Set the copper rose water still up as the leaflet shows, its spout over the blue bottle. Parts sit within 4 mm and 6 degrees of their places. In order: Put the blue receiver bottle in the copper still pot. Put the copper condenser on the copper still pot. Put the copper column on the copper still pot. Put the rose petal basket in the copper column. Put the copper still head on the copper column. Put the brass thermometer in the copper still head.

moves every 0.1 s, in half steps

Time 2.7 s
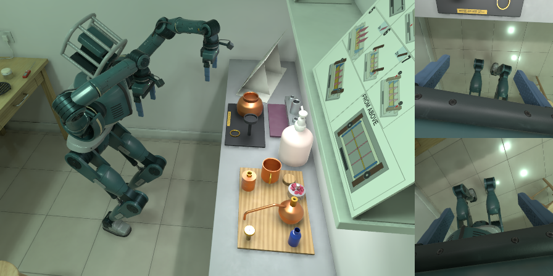C543 R438701517501600501472501404110e384661465 L503698575501600501472501404110e449664624

hold
R500496500 L500496500
R500488500e500488500 L500488500e500488500
R500476500e500474500 L500476500e500474500
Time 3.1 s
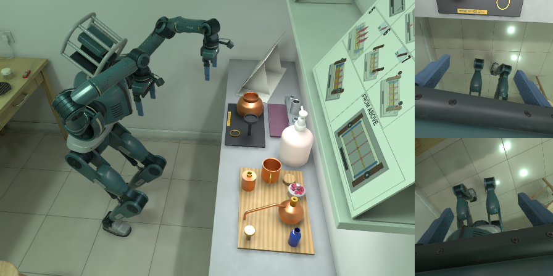C543 R438700517500600501472501404110e384661465 L503697575501600501472501404110e449664624

R500464500e500462500 L500464500e500462500
R500454500e500458500 L500454500e499458498
R500446500e501456502 L500446500e501456496
R500448500e501456502 L500448500e501456496
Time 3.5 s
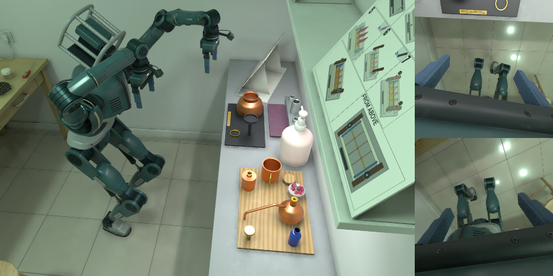C543 R438689517501600501472501404110e384652466 L503686575501600500472501404110e449655623

R500454500e500456500 L500454500e499458498
R500458500e500458500 L500458500e500458500
R500462500e500458500 L500462500e501458502
R500460500e500458500 L500460500e501458502
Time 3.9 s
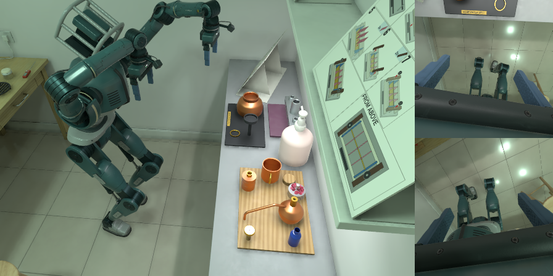C543 R438681517500600501472501404110e384643466 L503677575501600501472501404110e449646623

R500458500e500458500 L500458500e500458500
R500456500e500458500 L500458500e500458500
R500458500e500458500 L500458500e500458500
R500460500e500458500 L500460500e500458500
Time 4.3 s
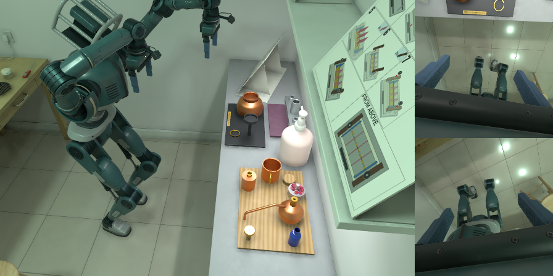C543 R438671517501600501472501404110e384634466 L503668575501600501472501404110e449637623

R500460500e500458500 L500460500e500458500
R500460500e500458500 L500460500e501458502
R500458500e500458500 L500458500e500458500
R500460500e500458500 L500460500e500458500
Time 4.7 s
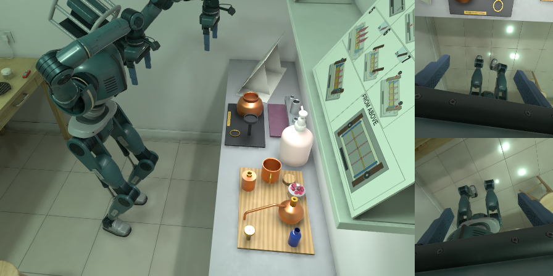C543 R438664517501600501472501404110e384625466 L503661575501600501472501404110e449628623

R500466500e499460498 L500466500e499458504
R500478500e501468496 L500478500e500466506
hold
L500498500
